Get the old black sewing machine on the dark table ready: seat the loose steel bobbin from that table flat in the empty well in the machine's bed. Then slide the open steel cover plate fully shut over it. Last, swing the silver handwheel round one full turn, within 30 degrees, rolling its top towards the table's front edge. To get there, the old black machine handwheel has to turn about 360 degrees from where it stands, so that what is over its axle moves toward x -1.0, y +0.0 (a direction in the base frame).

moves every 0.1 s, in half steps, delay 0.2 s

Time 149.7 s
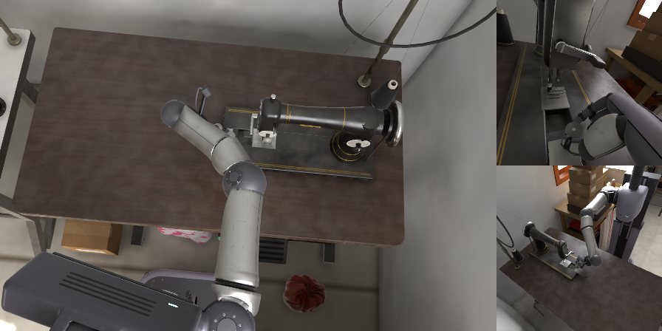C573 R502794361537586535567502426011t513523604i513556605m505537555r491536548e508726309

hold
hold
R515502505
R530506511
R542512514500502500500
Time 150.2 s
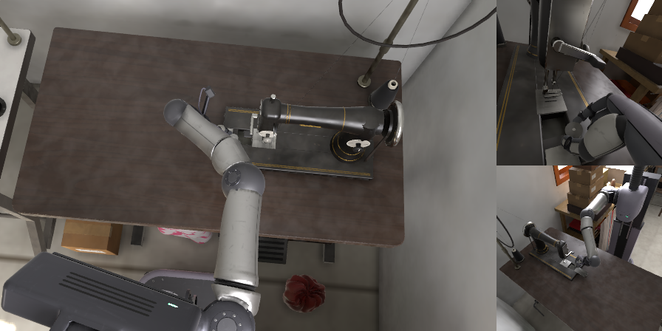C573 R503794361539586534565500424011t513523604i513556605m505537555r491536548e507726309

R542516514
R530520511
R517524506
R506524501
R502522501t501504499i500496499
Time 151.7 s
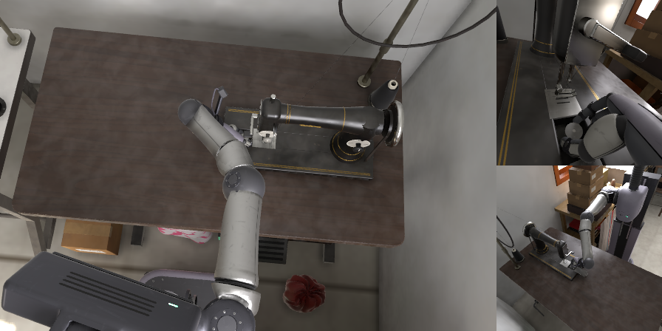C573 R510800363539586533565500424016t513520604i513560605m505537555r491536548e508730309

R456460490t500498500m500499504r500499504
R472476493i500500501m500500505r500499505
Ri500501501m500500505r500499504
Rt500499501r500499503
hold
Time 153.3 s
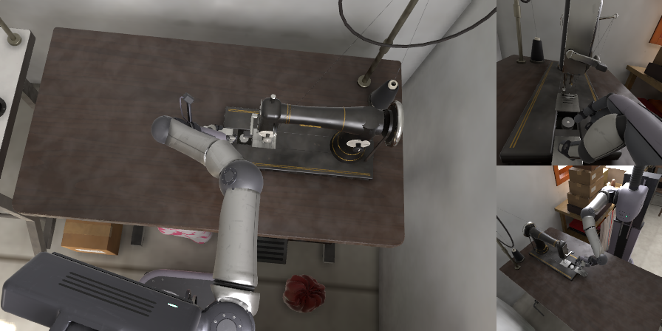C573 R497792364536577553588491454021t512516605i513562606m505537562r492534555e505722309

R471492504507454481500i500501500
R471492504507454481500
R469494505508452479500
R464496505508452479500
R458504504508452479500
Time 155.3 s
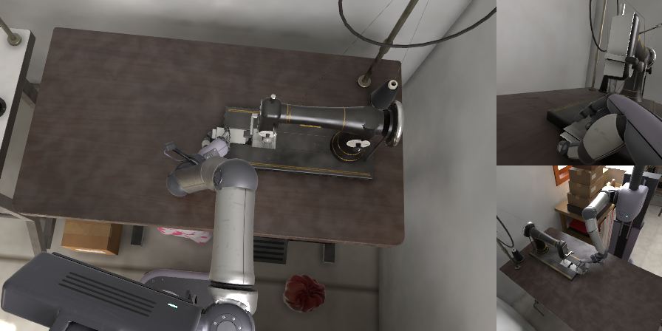C573 R494800366506561579590463522023t513514604i513563606m505537562r492534555e505721310

hold
hold
Rt499503500
hold
R499496493t498504500
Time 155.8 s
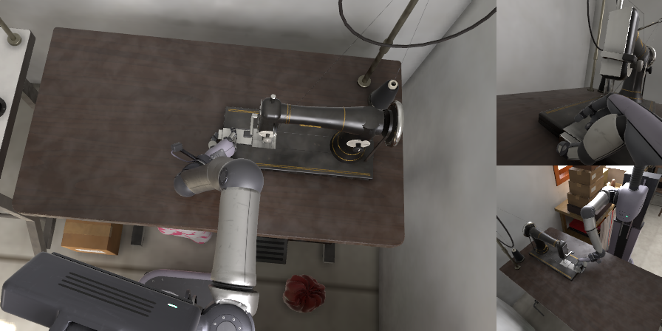C573 R496800366506561579590463522023t513514605i513563606m505537562r492534555e506720309

R497478470502502501500
R494460439504502504500
R501446407507506508500t498505499
R514442386511508510500
R540442383512508512500t501500500
R567442395510506512500t501498500
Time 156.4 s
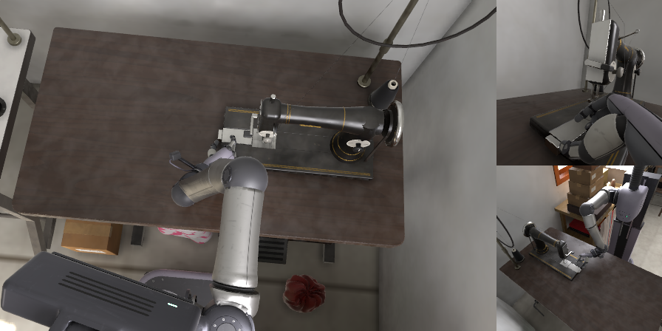C573 R497792351506558581592466517018t511519604i513563606m505537562r492534555e509714309

R597444421508504511500
R618448447506502510500t501498500
R629450463
R634452472503500508500
R637452476
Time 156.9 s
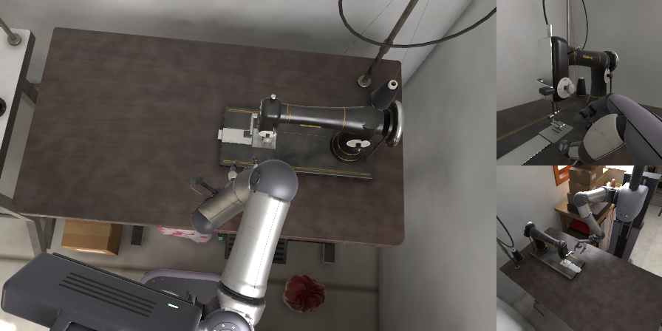C573 R516782339504555584595471514021t513516604i513563606m505537562r492534555e525702302

R638454479501500507500
R635452480501502507500
R634448481500502509500
R632442485499506511500
R631436491496508512500
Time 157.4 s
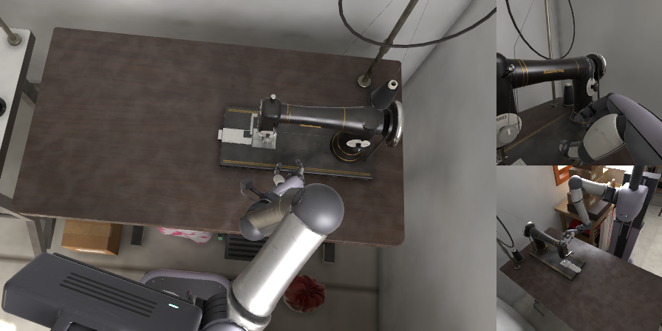C573 R543773335501554584596476514021t513516604i513563606m505537562r492534555e540687285

R629428497494512513500
R626424502491514513500
R622416506490516515500
R620412510488518516500e448440456
R618408514488520516500e438448481
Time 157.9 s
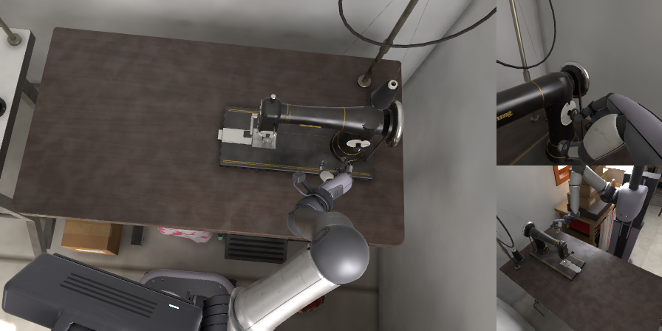C573 R570759335501557582599486508021t513516604i513563606m505537562r492534555e542672266

R615408521485522517500t500499500e436460504
R607410537480522517500
R597416557477520515500t500498500i500501500
R574432590471514510500
R547450612468506506500
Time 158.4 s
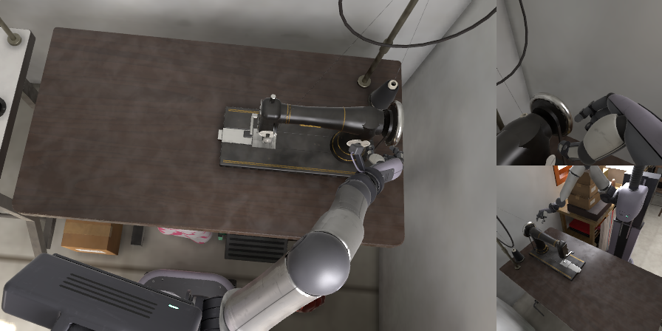C573 R596740341505568573600499494023t513515604i513564606m505537562r492534555e530665267

R517470597476502504500
R499486560486500502500
R496494522
hold
hold
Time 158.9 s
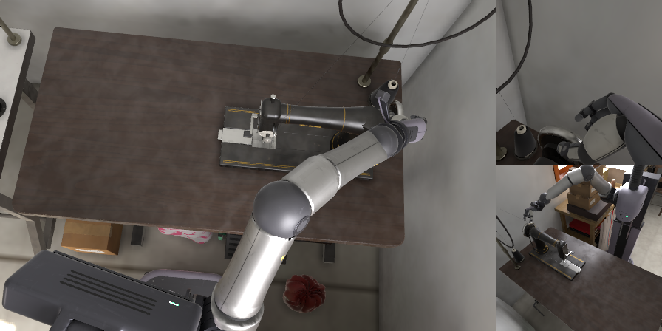C573 R600736355505577563600500492023t513514604i513564606m505537562r492534555e520673285

hold
R498514513t500501500
R497528523498498499500i500498500
R498536530i500499500
R498534526t500501500
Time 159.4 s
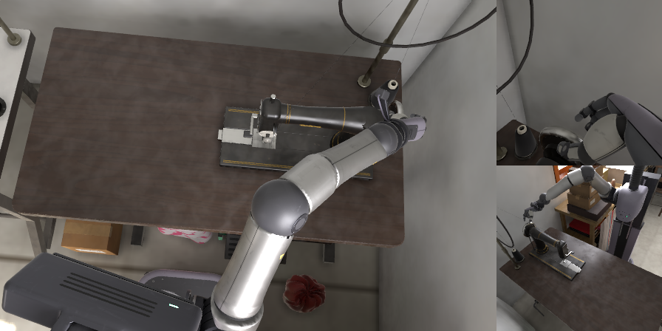C573 R600738357505578563600500493022t513515604i513563606m505537562r492534555e520675287

R498522517
hold
hold
Rt500504500i500495500
Rt500510500i500494500
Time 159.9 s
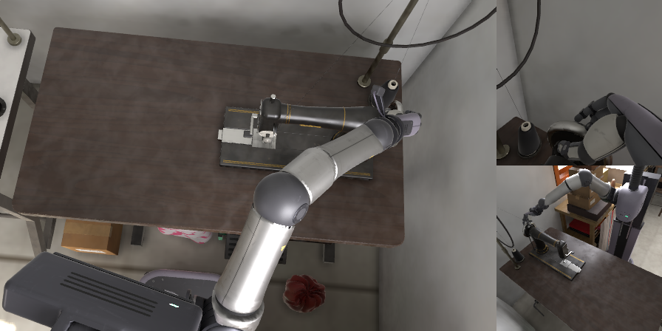C573 R600742360505578563600500493022t513515604i513563606m505537562r492534555e521679290

Ri500494500
Rt500504500i500494500
Rt500502499i500495499
Rt501508498i502489497m500500498r500500498
Rt501515495i502483494m500500497
Rt501517495r500500497
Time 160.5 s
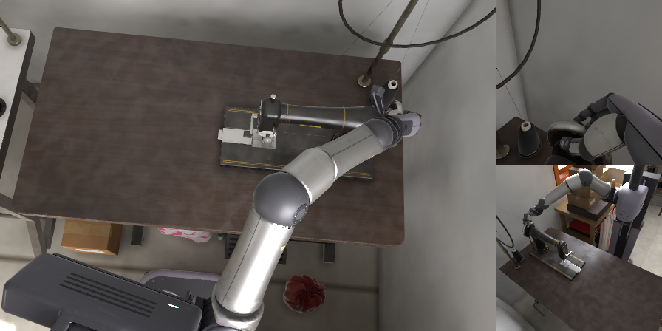C573 R600742360505578563600500493014t513520604i512558606m505537562r492534555e521679290

R497498496503500499500t501518495i502483495m500500497
R496496480513500497500r500500498
R497498461523502498500m500500497r500500498
R496502445532502498500t501517495r500500498
R495510437537500498500
R494520439539500497500m500500498r500500498
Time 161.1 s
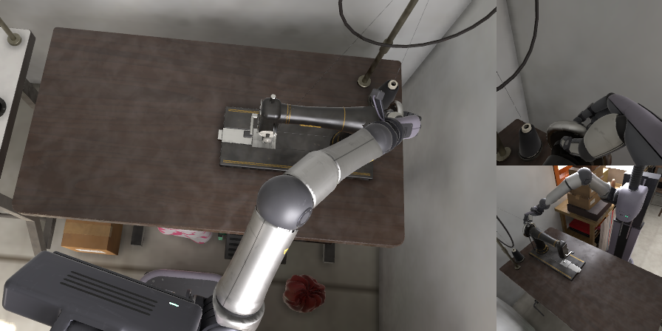C573 R600742357506573568600499492012t513521604i512556605m506537557r491534551e525674284

R493530445539498497500
R494538453539500497500
R493544459539500497500i503485495m500501498r500501498
R494550468541500498500
R494556477541498498500
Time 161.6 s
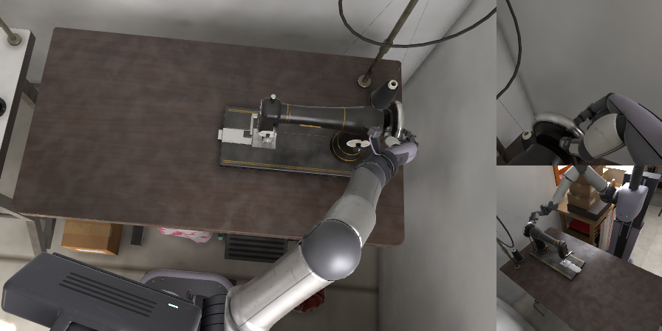C573 R599747347507553585600499492013t513520604i512555605m506537554r491534549e545675265

R495558487541498498500
R496558494537498498500t500518495r500501499
R496542498528500498500
hold
hold
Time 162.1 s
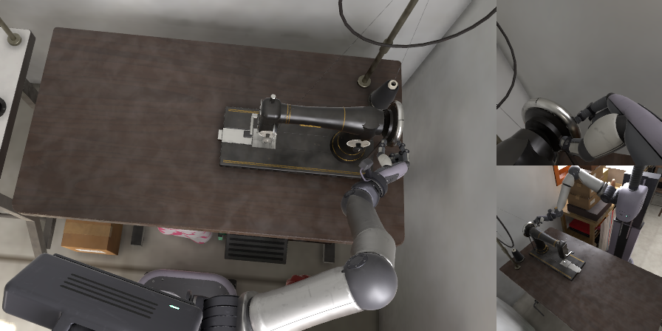C573 R599757344507528596600499493013t514521604i514556605m506538553r491535547e560691259

hold
hold
R499502497
Rt500508498i501491498
Rt499500500i500500501
R497490492493500501500t500499500i500501500
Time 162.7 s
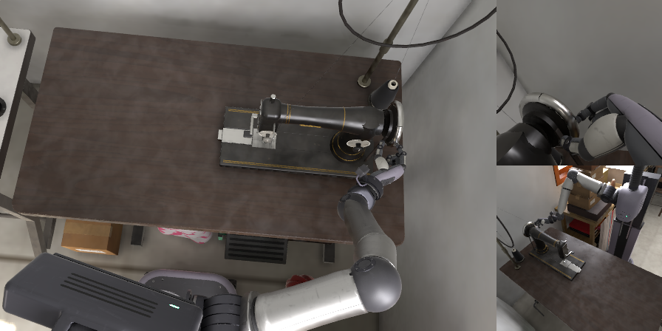C573 R599758344508523597600499492013t514522604i514557606m506538553r491536546e561694258

R495466482477500502500t500497500i500502500e461432503
R495438482465500503500t500497500i500503499e423392520
R497418492456500503500t500493500i500507500m500499502r500499502e397378532
R498412513454502502500t499494500i499506500m500499506r500499504
R503418535452502503500m500498506r500499504
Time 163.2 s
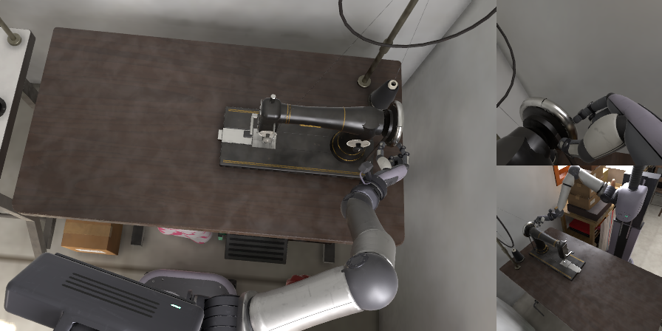C573 R598750342506541591600500493022t514516605i514563606m506537554r491535548e552680260

R504432555452502503500m500499506r500499505
R502448572454500504500m500500504r500499505
R500470582454500504500t500505500i500496499
R497496583454500504500t500510499i500491498m500501500r500500501
R495510569461500503500t500503500i500496500m500500501r500500501
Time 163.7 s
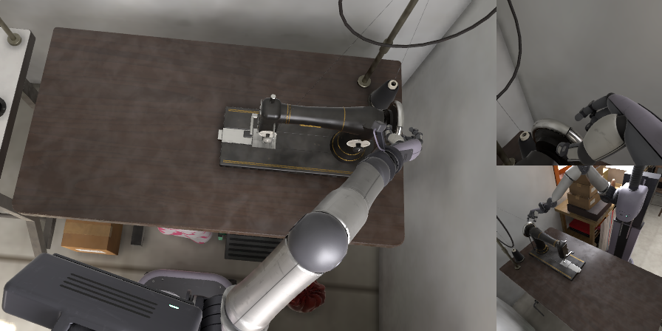C573 R600740353506569573600500492022t513515604i513563605m506536562r492534554e529671277

R493512546t500499500i500502500
Rt500497500
hold
Rt500505500i500492500
Rt500505500i500490500
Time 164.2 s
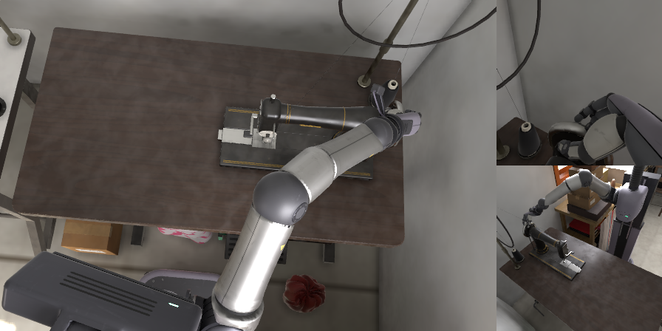C573 R600742360505578562600500492021t513516604i513563605m506536562r492534555e520679291

Rt500505500i500496500
Rt500504500i500502500
Rt500501500i500496499
Rt500507499i501489498m500500498r500500499
Rt501513496i502482495m500500497r500500497
Rt501515495i503481494
R496498489507500499500t501516495m500500497
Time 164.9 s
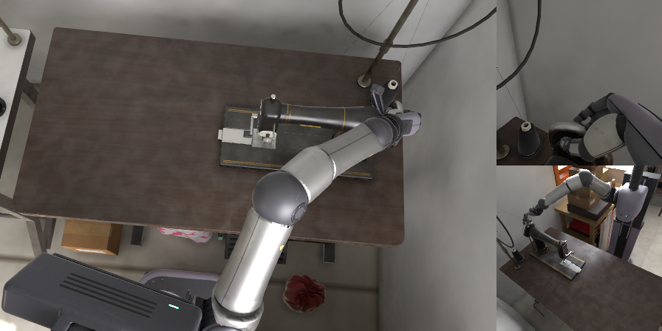C573 R600742360505578562600500492013t513521604i512557605m506536561r491534555e520679291

R497498470519500498500r500500498
R495500451530500499500m500500497r500500498
R494506439535500497500r500500498
R493516437539500497500
R493526441539500497500i502483495m500500497r500500498
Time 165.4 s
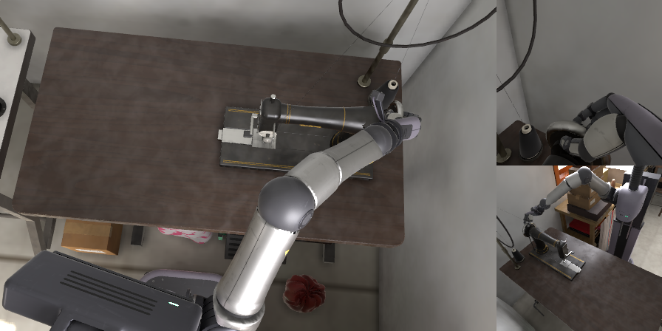C573 R600742356506571570600499492012t514521604i513556605m506536557r491534551e527673282

R493536447541498498500
R493542456541498498500
R493550465541498498500t500517495m500501499r500501498
R493554474541500498500e587570454
R493560483541500498500
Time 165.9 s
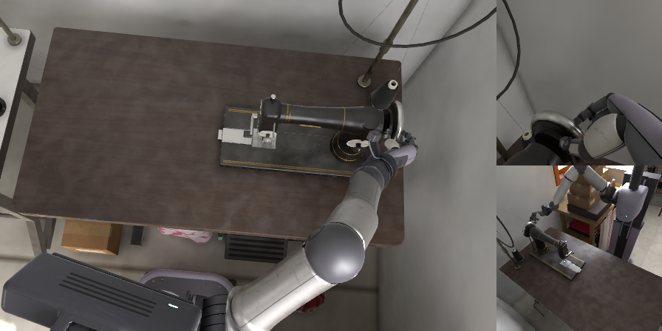C573 R599748346507550586600499492012t513520604i513555605m506536554r491534549e547676264

R495562493541500498500
R495552497535498497500t500509498i501491498
R496534500t500499500i500499500
R495504493503500499500t500498500i500501500
R494468481481500502500t500497500i500502500
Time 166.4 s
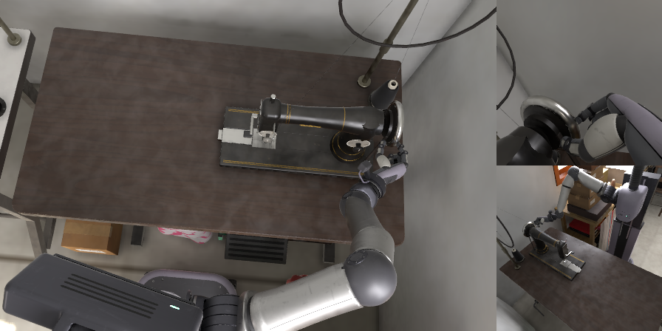C573 R599758344507526596600500493013t513521604i512557605m506537553r491535547e560692260

R496438480465500503500t500496500i500502499
R498418490458500504500t500493500i500506499m500499502r500499502
R502414510454502502500t500495500i501507499m500500505r500499505
R504418533452502503500m500499506
R504430555452502503500i500502500m499500505r500500505
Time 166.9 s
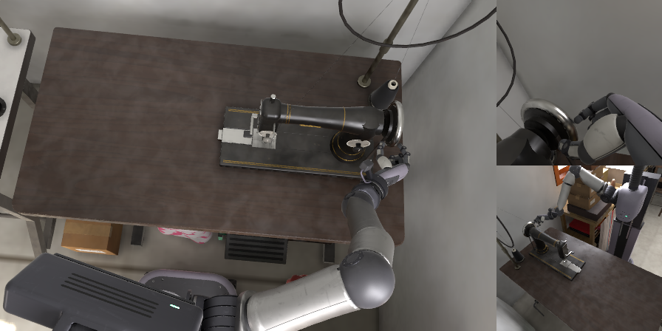C573 R598749342506544590600500493023t513514604i512564605m506537555r491534550e549677261

R500446572452500503500i500500501m499500504
R498468581454500504500t500502500m500500503r500500503
R498494586454500504500t500508500i501494500m500500501r500500501
R495510573461500503500t500502500i500497500m500500501r500500501
R492512547t500508499i500491499m500500499r500500499
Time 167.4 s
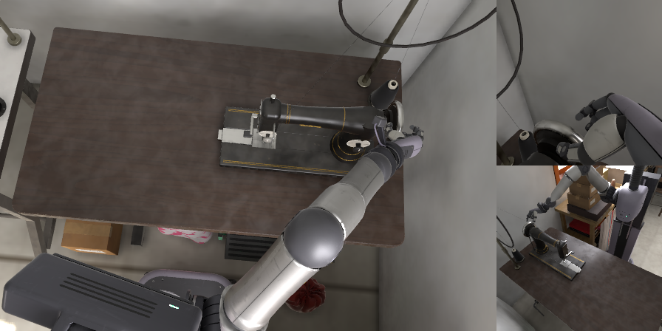C573 R600740353506568573600500492024t513514604i513566605m505536562r491534555e526673282

Rt499498500i499501500m500500501r500500501
hold
Rt500502501i500496501r500500501
Ri500495500
Ri500494500
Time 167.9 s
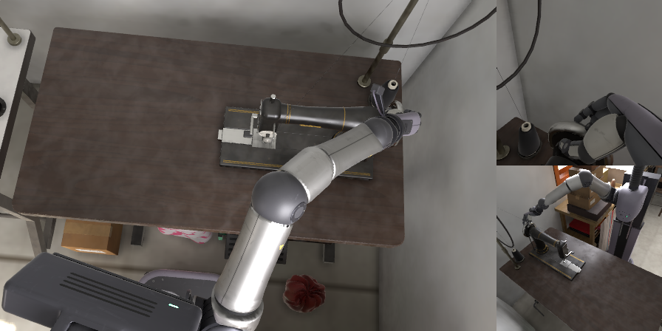C573 R600742360505578562600500492019t513517604i513562606m505536562r491534556e520679291

Rt500505500i500498500
Rt500501499i500497499
Rt500507498i501491498m500500499r500500499
Rt501513496i502484495m500500497r500500497
Rt501517495i503481494
R497500487507500499500m500500497
R497498470519500498500m500500497r500500498
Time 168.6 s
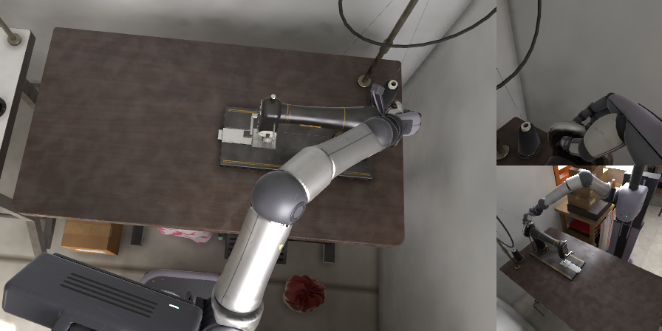C573 R600742360505578562600499492012t513522604i513557605m505536560r491534554e520679291

R497500452530500499500i502483495r500500498
R496506440537500498500m500500497r500500498
R493516437538500499500
R493526441539500497500m500500497r500500498
R492536449539498497500
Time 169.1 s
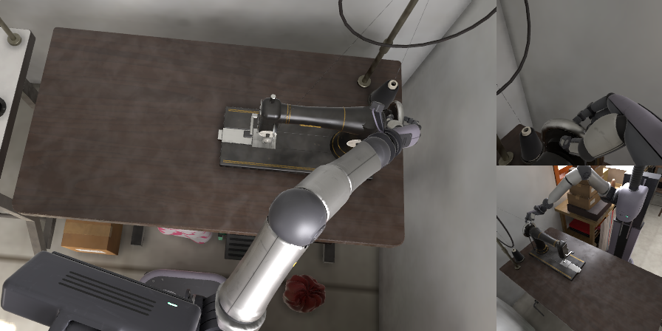C573 R600743353506566575600499492012t514521604i514556605m505536556r491534551e531672278

R493542456541498498500
R493550465541498498500i502485495m500501499r500501498e599558431
R493556474541498498500
R493560483541500498500
R494562495541500498500
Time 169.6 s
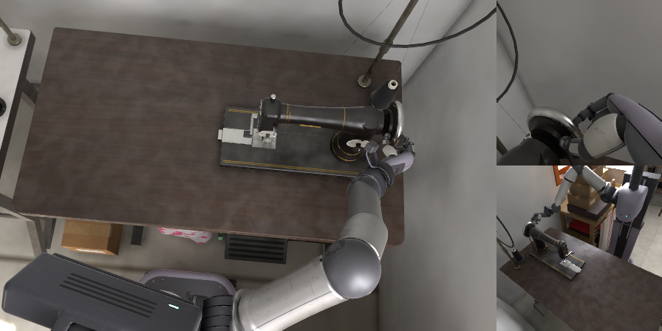C573 R599751345507543590600499493013t514521604i514556605m505537553r491535548e551679262

R496552498535500497500t500518495m500501499r500501499
R497532501523500498500
hold
hold
hold
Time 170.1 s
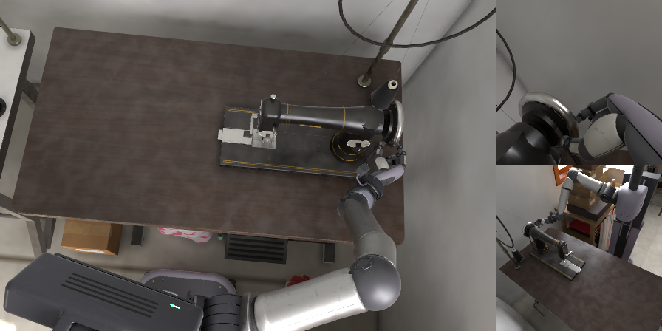C573 R599759344508523597600500492013t514522604i514557605m505538552r491536547e561693259

hold
R498502499t500512497i501487497
R498502495t500504499i500495499
R496502480t500499500i500501500
R496498462
R492490434t500499500i501501500e483460489
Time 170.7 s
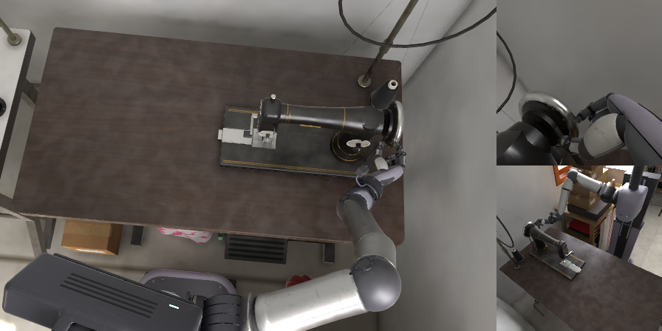C573 R599759344508523597600500492014t514521604i514558606m505538552r491536547e561694258

R491480411e463436502
R490474393t499492500i499507500m500499504r500499503e446422518
R491472391t499484500i499516500m500498506r500498505e440428526
R493476419t499481500i499518500m500498506r500498506e455450524
R496484454m500500505e474474516
